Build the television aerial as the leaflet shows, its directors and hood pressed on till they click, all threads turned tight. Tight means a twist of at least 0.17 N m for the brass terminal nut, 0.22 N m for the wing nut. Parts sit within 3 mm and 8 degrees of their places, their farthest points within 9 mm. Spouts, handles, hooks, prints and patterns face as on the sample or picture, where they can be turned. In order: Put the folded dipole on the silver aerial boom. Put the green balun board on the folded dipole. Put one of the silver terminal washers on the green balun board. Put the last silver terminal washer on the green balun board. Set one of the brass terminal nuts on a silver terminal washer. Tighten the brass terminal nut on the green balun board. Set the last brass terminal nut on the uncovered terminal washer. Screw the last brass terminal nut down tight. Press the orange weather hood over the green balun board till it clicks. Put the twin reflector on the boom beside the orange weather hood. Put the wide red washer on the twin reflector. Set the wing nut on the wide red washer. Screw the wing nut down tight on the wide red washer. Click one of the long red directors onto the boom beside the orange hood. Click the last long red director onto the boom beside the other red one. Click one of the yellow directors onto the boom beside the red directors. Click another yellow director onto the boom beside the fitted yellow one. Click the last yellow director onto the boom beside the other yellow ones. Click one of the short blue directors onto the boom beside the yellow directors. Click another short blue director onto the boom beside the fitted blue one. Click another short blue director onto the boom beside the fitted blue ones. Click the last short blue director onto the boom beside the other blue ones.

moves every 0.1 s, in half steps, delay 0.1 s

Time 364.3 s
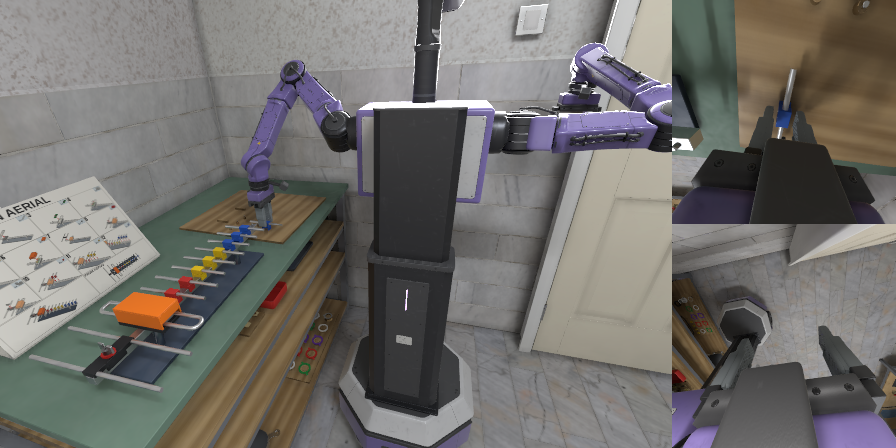C527 R684566512500600500596500472094e685543434 L432627505500600500533500594030e466512553

hold
hold
hold
L500500500500500500470
hold
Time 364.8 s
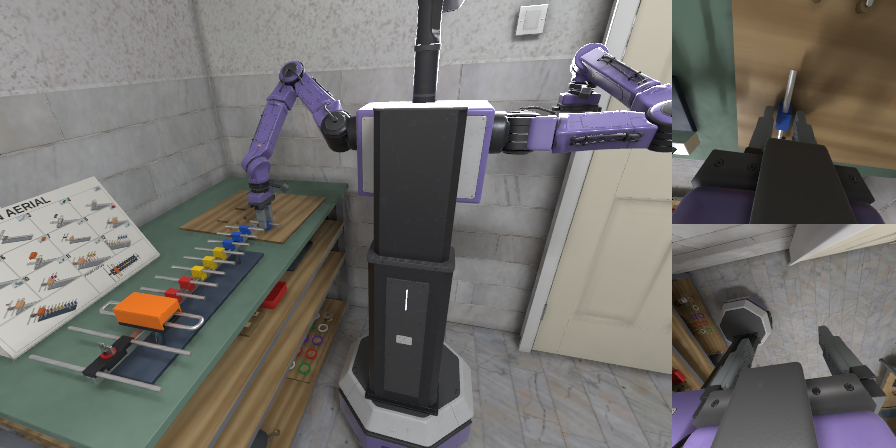C527 R684566512500600500596500472094e685543434 L432628505500600500534500594030e465513553

hold
hold
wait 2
L499484497
L498464495
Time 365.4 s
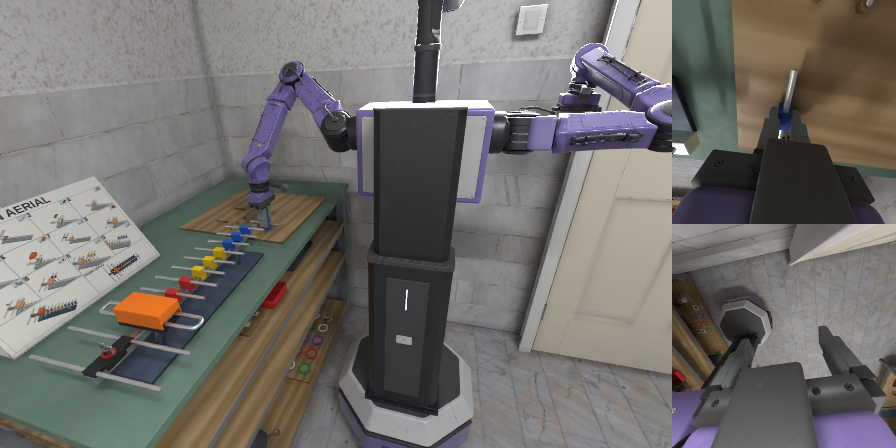C527 R684566512500600500596500472094e685543434 L432628505500600500534500594017e465513553

L497438477
L495418454500498500500
L491404422500494500500
L488400396500490500500e481494483
